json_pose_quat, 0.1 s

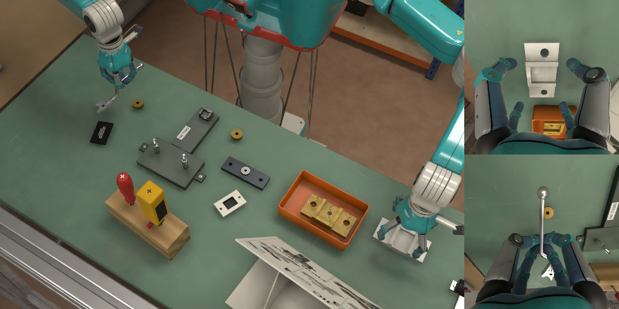R 419 -199 117, 1 0 -100, 82 57 1, 6, tips 0 -10 122, 10 0 122, 0 10 122, -9 0 122. L 447 576 55, -1 0 -100, 76 66 -1, 99, tips 0 56 123, 56 0 123, 0 -56 123, -56 0 123. Base. Camera 1050 482 1130, -47 -27 -84, -48 88 -2
{"right": {"position": [0.419, -0.199, 0.117], "rotation": [0.004, 0.462, 0.887, 0.002], "gripper": 0.006, "thumb": [0.000, -0.010, 0.122], "index": [0.010, 0.000, 0.122], "middle": [0.000, 0.010, 0.122], "ring": [-0.009, 0.000, 0.122]}, "left": {"position": [0.447, 0.576, 0.055], "rotation": [0.003, -0.415, -0.910, 0.003], "gripper": 0.099, "thumb": [0.000, 0.056, 0.123], "index": [0.056, 0.000, 0.123], "middle": [0.000, -0.056, 0.123], "ring": [-0.056, 0.000, 0.123]}, "base": [0.000, 0.000, 0.000]}

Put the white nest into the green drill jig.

{"right": {"gripper": 0.000, "thumb": [0.000, 0.004, 0.113], "index": [-0.011, 0.000, 0.108], "middle": [-0.001, -0.012, 0.107], "ring": [0.013, 0.000, 0.106]}, "left": {"position": [0.447, 0.576, 0.051], "middle": [0.000, -0.057, 0.123], "ring": [-0.057, 0.000, 0.123]}}
